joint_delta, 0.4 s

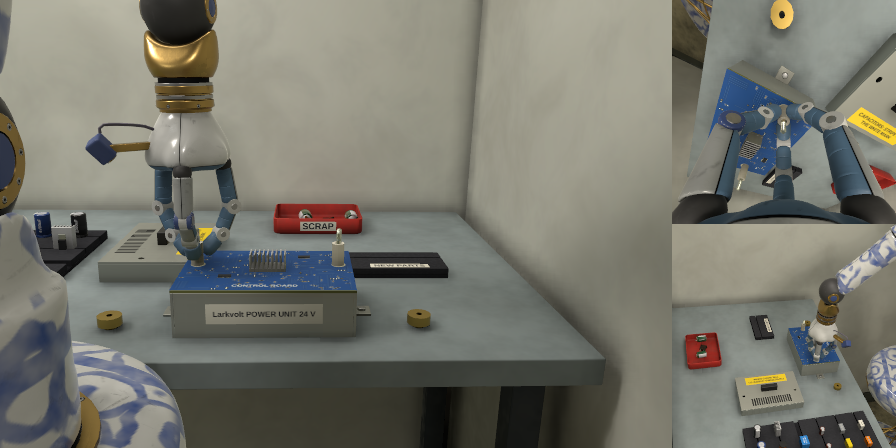R joints -12 13 -6 126 0 41 -12, 409 34 77, 1 -2 -100, 95 30 0, 9, tips 0 -12 146, 10 6 146, -12 7 146. Torso joints 468. Base. Camera -151 -278 274, 93 25 -26, 26 -97 2

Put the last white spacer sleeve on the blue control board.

R500500500500500500500506t500497500i503501500m497502500 B500500500
